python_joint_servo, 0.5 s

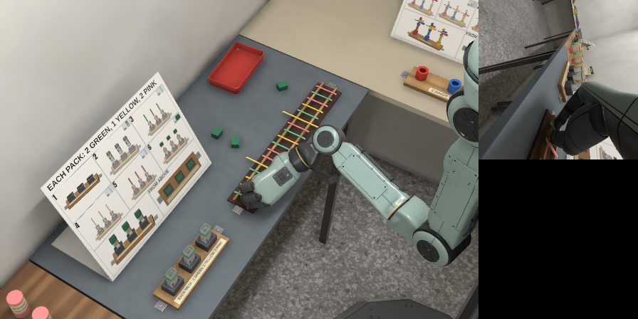R joints 22 -7 110 51 -77 -115, 535 -5 23, 65 -3 -76, 15 98 9, 0, tips 18 46 148, 22 66 150, 8 53 83, -13 49 74. Torso joints 676. Base. Camera 132 928 1449, 26 -57 -78, -90 -43 1
arm.servo_j([0.383, -0.129, 1.921, 0.882, -1.345, -2.013])
arm.gripper.move(0.000)
arm.move_thumb(0.018, 0.046, 0.148)
arm.move_index(0.022, 0.066, 0.150)
arm.move_middle(0.008, 0.053, 0.083)
arm.move_ring(-0.013, 0.049, 0.074)
torso.move(0.676)
base.move(0.000, 0.000, 0.000)

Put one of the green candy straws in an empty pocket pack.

arm.servo_j([0.423, -0.116, 1.951, 0.955, -1.401, -1.976])
arm.move_thumb(0.020, 0.048, 0.148)
arm.move_index(0.022, 0.063, 0.149)
arm.move_ring(-0.013, 0.049, 0.073)
